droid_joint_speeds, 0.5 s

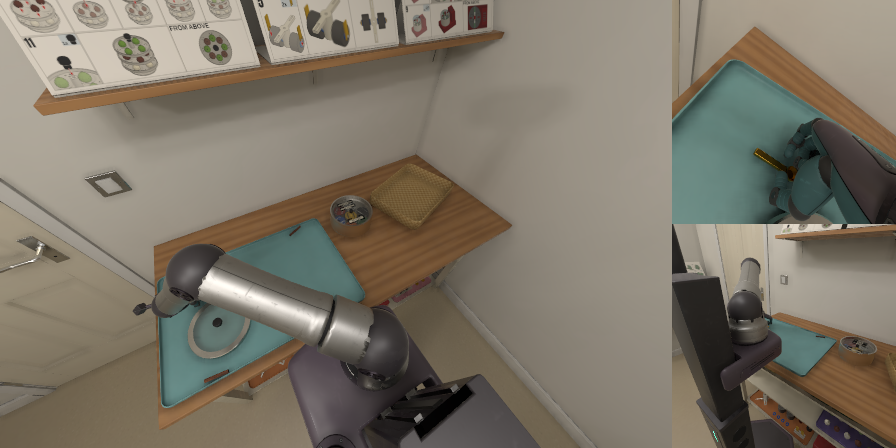R joints -45 73 4 66 114 -38 -70, 555 414 868, 0 0 -100, 98 -19 0, 10, tips 17 29 107, 18 65 107, 7 43 75, -10 40 66, -21 39 60. Torso joints 823. Base. Camera 10 120 1704, 56 -31 -77, -48 -88 0

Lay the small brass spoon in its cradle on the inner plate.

[0.00, 0.01, 0.00, 0.00, -0.01, 0.00, 0.00, 0.97, -0.001, 0.010, 0.001, 0.000, -0.008, 0.002, 0.000, 0.000, 0.000, 0.000, 0.000, 0.000, 0.000, 0.000, 0.000, 0.000, 0.000, 0.000, 0.000]
